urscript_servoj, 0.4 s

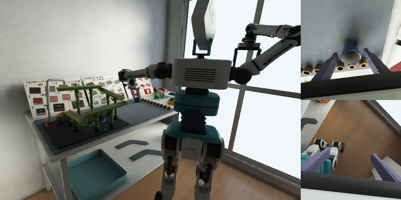R joints 6 133 27 107 -38 102 -149, 300 -323 1225, 0 0 -100, 0 -100 0, 128. L joints 34 76 -38 73 -87 69 138, 478 562 848, 29 -16 -94, 50 87 0, 82. Torso joints 364. Base. Camera -975 52 1285, 93 24 -28, 25 -97 3
servoj([0.1054, 2.3190, 0.4657, 1.8668, -0.6656, 1.7771, -2.5967]) # right
rq_move(0) # right
servoj([0.5937, 1.3326, -0.6557, 1.2687, -1.5208, 1.2016, 2.4103]) # left
rq_move(92) # left
set_torso([0.364])
set_base([0.000, 0.000, 0.0000])

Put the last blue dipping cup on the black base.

rq_move(155) # left
set_base([0.000, 0.000, -0.0003])
